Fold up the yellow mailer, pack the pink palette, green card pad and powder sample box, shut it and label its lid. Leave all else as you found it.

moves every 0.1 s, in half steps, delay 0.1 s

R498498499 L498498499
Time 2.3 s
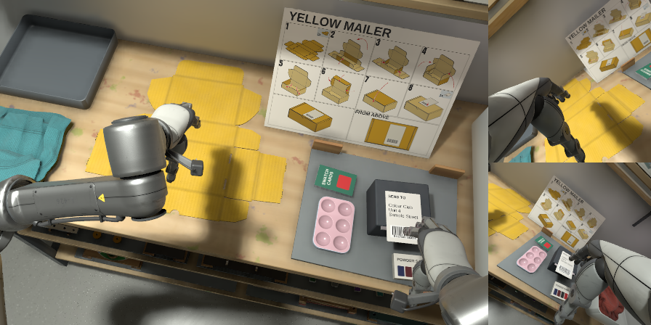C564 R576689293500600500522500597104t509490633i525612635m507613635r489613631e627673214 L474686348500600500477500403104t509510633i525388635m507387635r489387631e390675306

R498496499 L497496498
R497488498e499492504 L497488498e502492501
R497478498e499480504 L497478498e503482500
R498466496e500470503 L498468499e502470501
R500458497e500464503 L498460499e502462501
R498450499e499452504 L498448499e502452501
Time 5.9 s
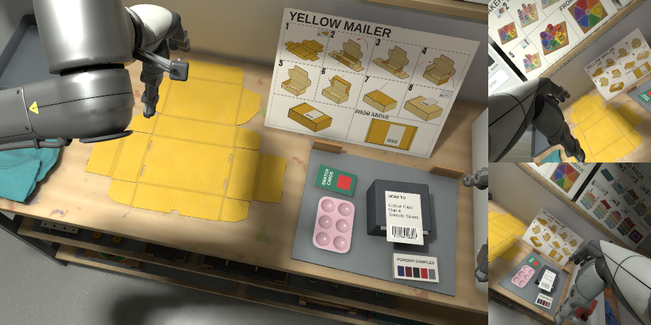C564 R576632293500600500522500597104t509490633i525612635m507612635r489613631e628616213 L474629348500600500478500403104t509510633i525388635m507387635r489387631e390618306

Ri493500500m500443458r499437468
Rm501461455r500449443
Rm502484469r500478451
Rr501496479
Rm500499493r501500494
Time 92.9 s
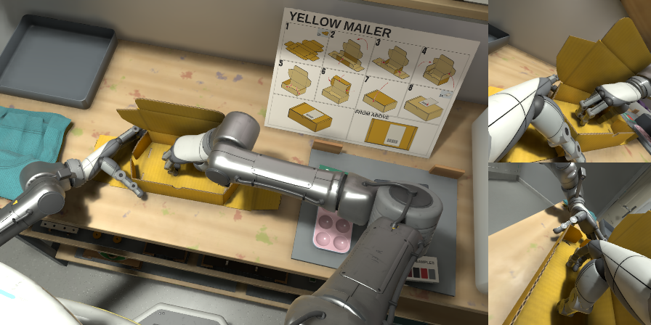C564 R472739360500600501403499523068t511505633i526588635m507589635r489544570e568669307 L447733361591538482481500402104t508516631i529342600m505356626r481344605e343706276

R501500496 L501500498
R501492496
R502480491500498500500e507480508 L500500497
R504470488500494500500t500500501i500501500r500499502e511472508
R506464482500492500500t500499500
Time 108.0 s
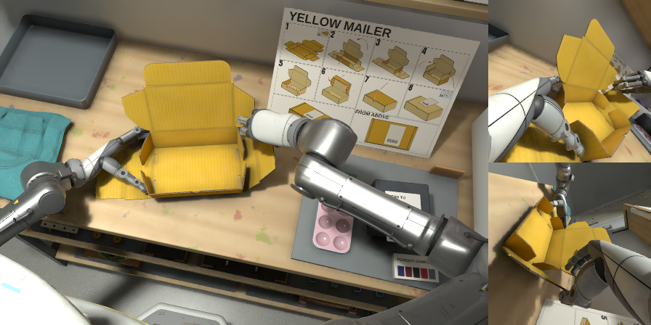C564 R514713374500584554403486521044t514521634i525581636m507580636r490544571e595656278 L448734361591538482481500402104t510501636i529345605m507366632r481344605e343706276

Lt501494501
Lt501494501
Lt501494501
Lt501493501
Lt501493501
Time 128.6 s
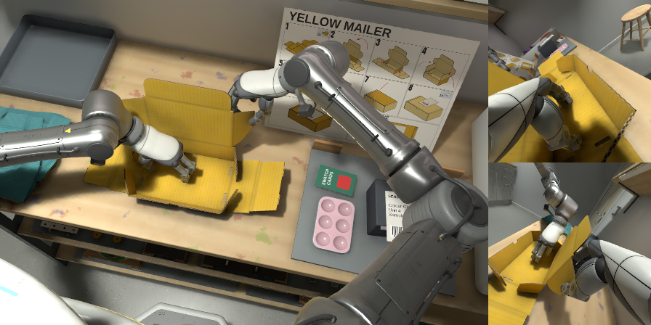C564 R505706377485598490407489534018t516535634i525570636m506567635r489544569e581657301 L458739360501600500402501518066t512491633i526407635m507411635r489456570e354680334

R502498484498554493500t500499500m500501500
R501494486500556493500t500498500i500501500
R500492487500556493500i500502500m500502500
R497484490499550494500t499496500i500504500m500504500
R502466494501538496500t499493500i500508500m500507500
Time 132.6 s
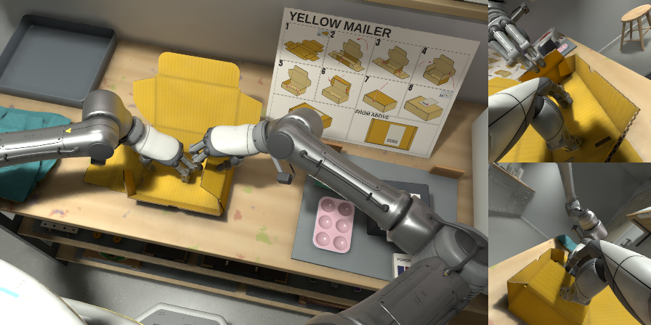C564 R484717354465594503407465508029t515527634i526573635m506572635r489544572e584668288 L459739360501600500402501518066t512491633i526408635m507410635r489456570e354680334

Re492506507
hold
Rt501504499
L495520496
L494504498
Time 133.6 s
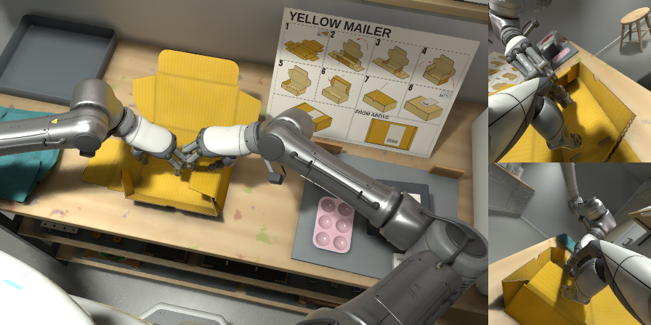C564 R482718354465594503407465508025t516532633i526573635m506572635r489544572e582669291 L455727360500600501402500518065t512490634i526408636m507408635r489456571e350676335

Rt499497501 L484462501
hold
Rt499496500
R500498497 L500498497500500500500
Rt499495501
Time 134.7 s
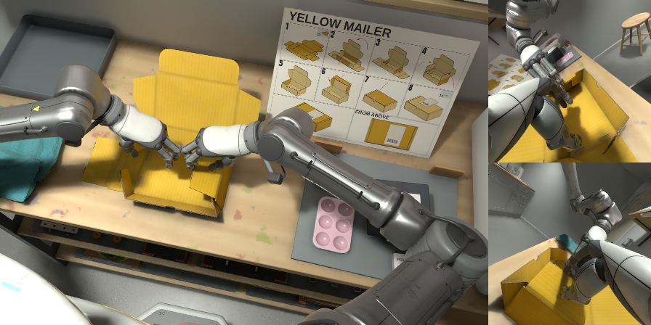C564 R482718354465594503407465508027t515530634i526573635m506572635r489544572e582669290 L451719360500600497401500515066t512490634i526408636m507408635r489456571e345669336

Rt499494501 L458472503482476501500
L473482502487484500500
Rt499493501
hold
Rt499493501
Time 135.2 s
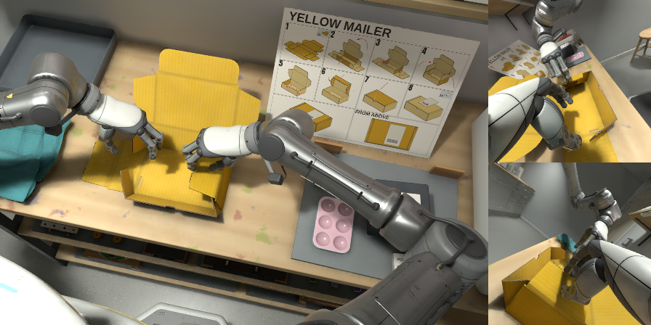C564 R482718354465594503407465508026t515530634i526573635m506572635r489544572e582669290 L443714361501599485400500498066t512490634i526408636m507408635r489456571e338665334

L501498498
Rt499493501
R498504496500500497500t498488501i500504500m500504500 L496498499496492499500
R495504496500502493500t497484501i500508500m500508500 L484498501486480495500
R491504498498504489500t497480500i500510500m500510500 L476498502480472493500
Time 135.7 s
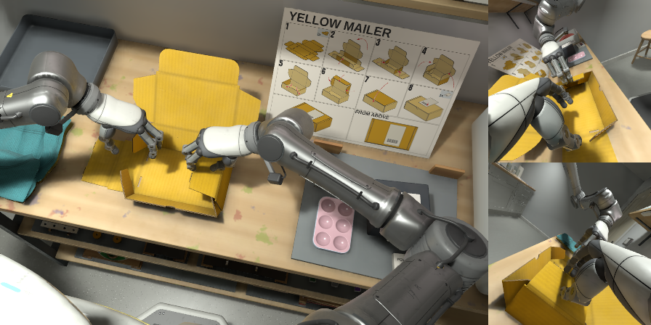C564 R482718354466594503406466508033t515526634i526575635m506575635r489544572e582669291 L443713361502598482400501495066t512490634i526408636m507408635r489456571e338665334

R490504500498506486500t497478499i500511500m500511500 L473498502479470492500
R490504500498506483500t497479498i500510500m500511500 L476498502479468492500
R490504500499506482500t497483498i500511500m500511501 L476498502479468492500
R490504500498506479500t498486498i500511500m500510500 L476498499478468493500
R488504499498504479500t498489498i500511500m500510500 L477498500478470493500
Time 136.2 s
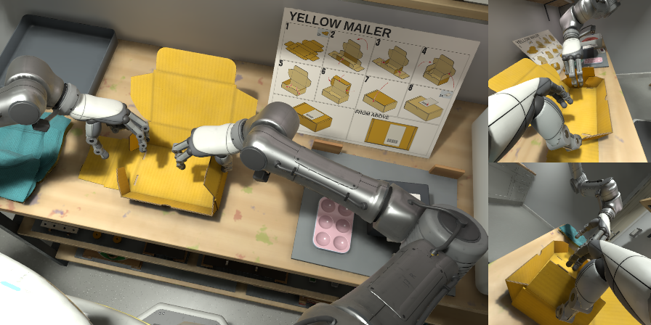C564 R480719355481598503403481513081t510495632i526593636m506593636r489544572e580667295 L437713361516593466406504467066t512490634i526408636m507408635r489456571e330665326

R488502499497504478500t499497500i500510500m500511500 L477500500479470492500
R487504500497506478500t500502502i500510500m500511500 L477502500479470492500
R489506502496506475500t501505503 L477502500479468492500
R490506500496504475500 L480504500480468490500
R490508500495504474500t501504501 L481506498482470487500
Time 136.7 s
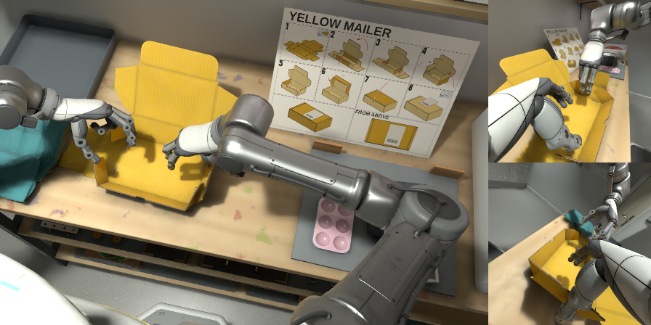C564 R477721355504600499402504518100t509492634i526608636m506608635r489544572e573665305 L431713362536582455421501439066t512490634i526408636m507408635r489456571e322666316

R490510500495502474500 L481506498486470482500
R490510500496500472500t500502500 L483506500487470480500
R491510498496500472500 L483508500488470479500
R491512498495500474500 L484510501488470479500
R493512500495500474500 L486512499487470478500
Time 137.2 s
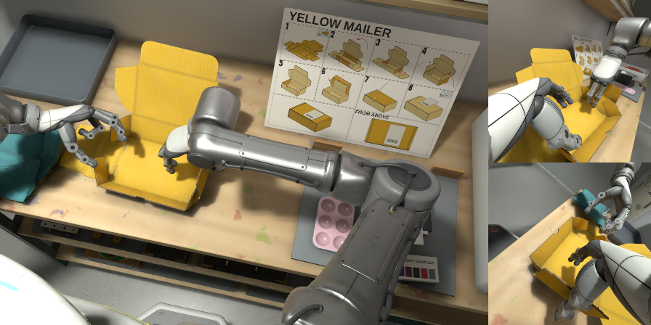C564 R476724355528596494406529519098t509494634i526608636m506608635r489544572e563663315 L427715363561567459441505419066t512490634i526408636m507408635r489456571e317669303

R494512498495500474500 L487514498487470478500
R494514498496500475500 L487514498488470479500
R496514499495498476500 L487514498488470479500
R497516498495500476500t500501500 L488512499488470479500
R497516498497500478500 L488512499486472479500
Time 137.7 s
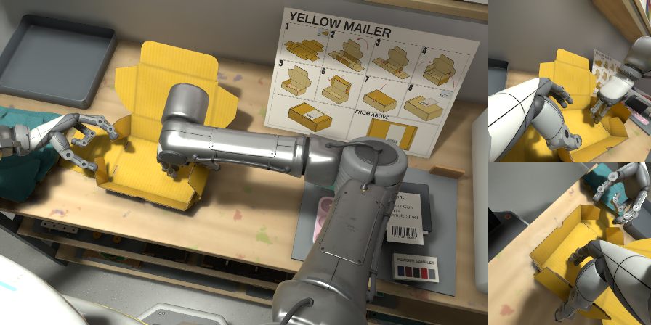C564 R475728356549586490415550516098t509494634i526608636m506608635r489544572e551661324 L424718363583549472466504406066t512490634i526408636m507408635r489456571e316676290

R497516498497500480500 L488512499486472479500
R500514497497500480500 L491510498490476483500
R501514496496500482500
R501512496498500483500
R505512496498500486500
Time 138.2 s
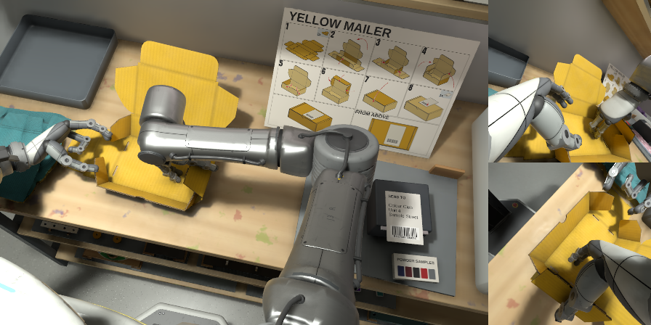C564 R474730355563577488425564515097t509494633i525607636m506608635r489544572e542660328 L422719364591537482481500402066t512490634i526408636m507408635r489456571e317680282

R508514496498500489500
R511514496499500492500i500503499
hold
R514514495i501505499
Ri501505499m501501500
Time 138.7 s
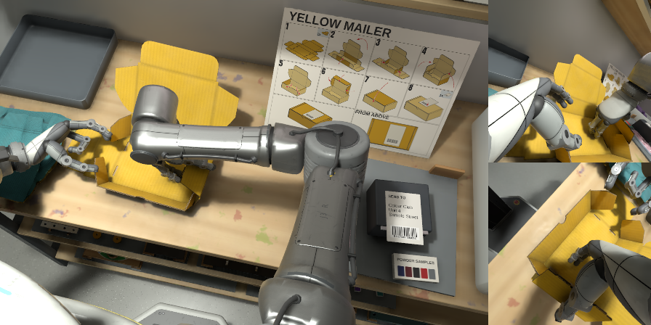C564 R474730356565575488426566514097t509494633i525606636m506608635r489544572e540660329 L422719364591537482481500402066t512490634i526408636m507408635r489456571e317681282

hold
Ri501506498
Rm500501500 L506498499
Ri501507498
Rt500500501 L506498499
hold
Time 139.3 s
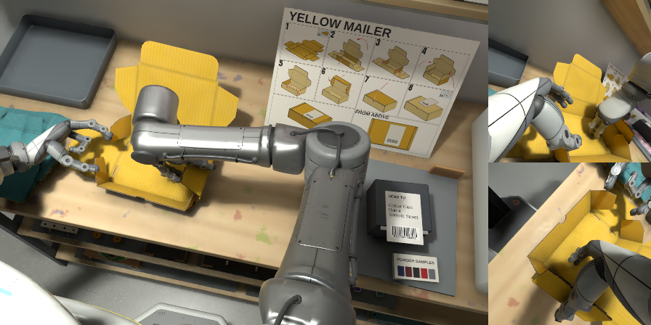C564 R474730356565575488426566515098t509493634i526606635m507608635r489544572e541660329 L423719364591537482481500402066t512490634i526408636m507408635r489456571e317681282

Ri501507498
Rt500502500i501508498
hold
Rt500502500m500502500
hold
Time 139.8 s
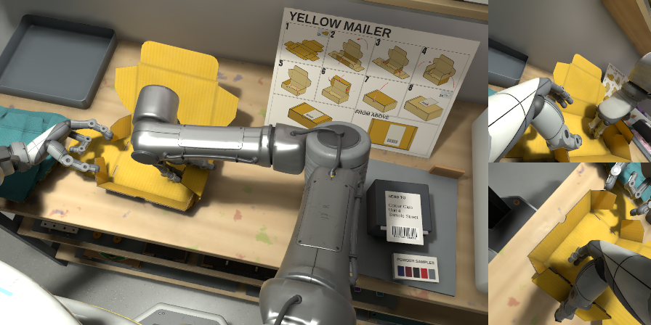C564 R474730356565575488426566515098t509494634i526607635m507608635r489544572e541660329 L423719364591537482481500402066t512490634i526408636m507408635r489456571e317681282

Ri501508498
Ri501509498m499501500
L488502516501506506500
L467506540503518512500
Rt500500499 L453504560507524518500
Rt500499500m501500500 L449502562506528519500
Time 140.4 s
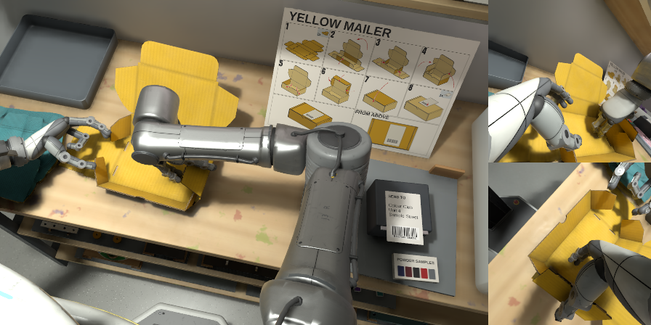C564 R474730356564575488426566515097t509495634i525607636m506609635r489544572e541659329 L418721369587543476473501404066t512490634i526408636m507408635r489456571e316676291

Ri501510497m501500500 L464502541504520515500
Ri501511497 L486498519502510507500
L499498502
Rt500502500
Ri501512496
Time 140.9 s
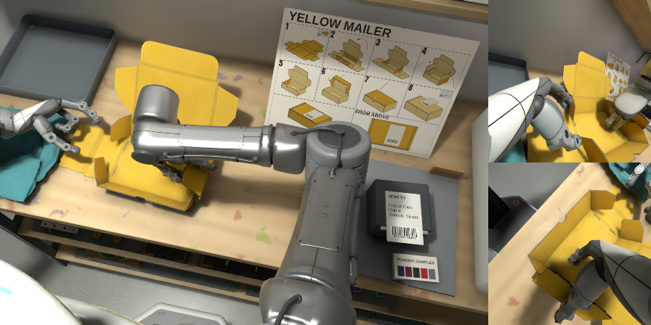C564 R474730356565575488426566515099t509493634i526607637m507609635r489544572e541659329 L411721376580550468462501407066t512490634i526408636m507408635r489456571e318676296

Rt500502500
hold
Ri501512495 L500500500
hold
Ri501514494
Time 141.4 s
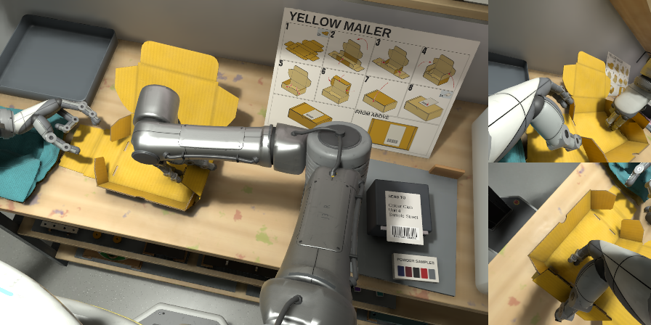C564 R475730356565575488426566515097t509494633i525607637m507609635r489544572e541659329 L411722376580550468462500407066t512490634i526408636m507408635r489456571e318676296

Ri501514494
Ri501514493
Li500498499
Rt500500501i501514492 Lt499509501i500488498m500495500r500500503
Lt496524498i500470491m500479495r499497519
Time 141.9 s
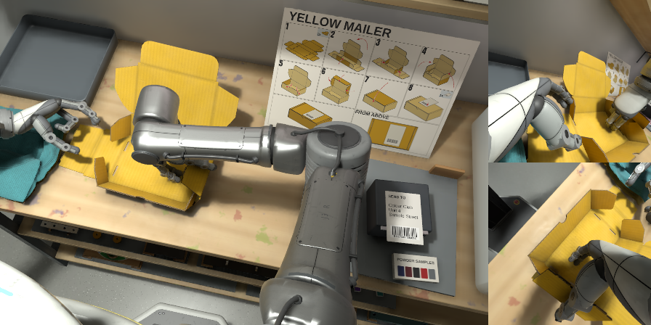C564 R475730355565575488426566514099t509493634i526608633m507608635r489544572e541660329 L411722376580550468462500407071t511493634i526404635m507406635r489456572e318676296

Ri501511497 Lt495538489i499462484m500467489r497466545
Ri501509498 Lt496535484i499467482m500463482r495418540
Rt500502500i500509499m499502500 Lt498524483i499479485m500471482r500409513
Ri500508499 Lt499511490r503439490
Ri500508500 Li500496496
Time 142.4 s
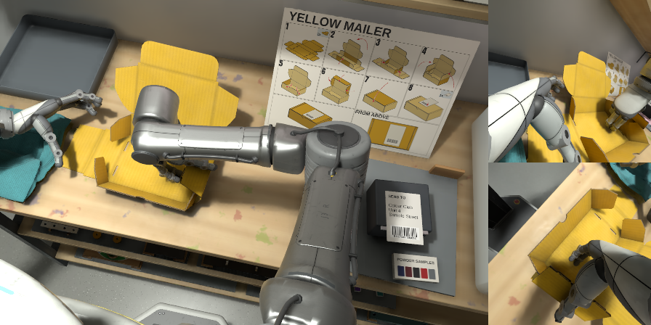C564 R475730355565575488426566514097t509494634i526608633m507607635r489544572e541659329 L411722376580550468462500407104t506538616i525359613m507359614r487364613e318676296

Rm500502501 Lr501493495
Ri501511499m500502501 Li502504505m499504506r497502505
Li503498501m498505508r494505507
Ri501512497m500502500 Li503497499m498505508r495504506
Li502494496m499503506r497499502
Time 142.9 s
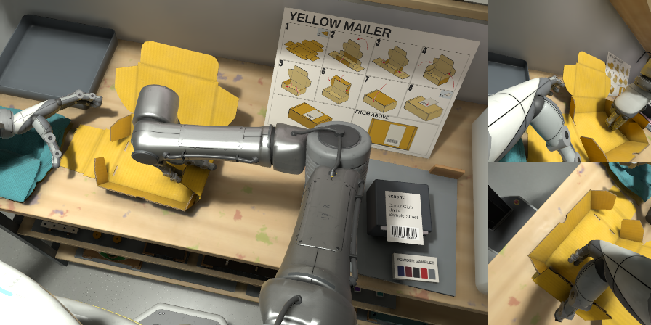C564 R474730355565575488426566515098t509494634i525607636m506609636r489544572e541659329 L411722376580550468462500407104t506539615i528357613m505362620r483363616e318676296

Rt500503501i501507498m500501500r500500499 Li501495497m500500504r499496500
Rt500507501i500501500m500498500r500500498 Li500496497m500497501r499495498
Rt500508501i500500499r500500497 Li500496497m500495499r499494497
Rt500506501i500501500m500498500r500500497 Li500496497m500494499r500494497
Rt499503501i500500499m500498500r500500497 Lm500494499r500495497
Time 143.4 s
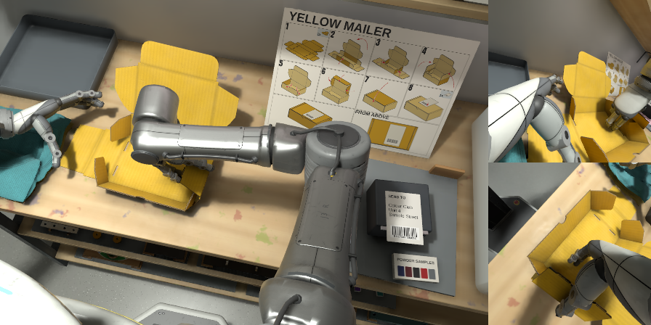C564 R474730356564575488426566514090t510500635i525605637m506607636r489544569e541660329 L411722376580550468462500407104t506539615i528350608m505359623r482355613e318676296

Rt499503500m500498500r500500497 Li500497498m500495499r500495497
Rt499503500i500501499r500500497 Li500497498m500494498r499495497
Rt499502500r500501497 Li500498498m500494498r499496497
Rt499501500 Lm500494497r499495496
R510510497499500494500t499499500i501506498m500502500 Lm500494497r500496496
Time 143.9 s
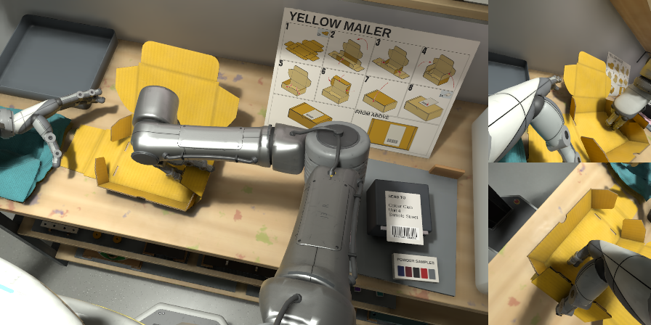C564 R474731355565575487427566514085t510501635i525600638m506604636r489545564e540660329 L411722376580550468462500407104t506539615i529345605m505348620r481346607e318676295

Ri501507498 Lm500494497
Rt499498499m500503500r500500501 L512510501500506500500m500496498
R509510494t499498499i501508498r500499502 L535534506503518500500m500496497
Rm500503500r500499503 L557550508505526496500m500495496
Rr500499503 L563550502505522496500
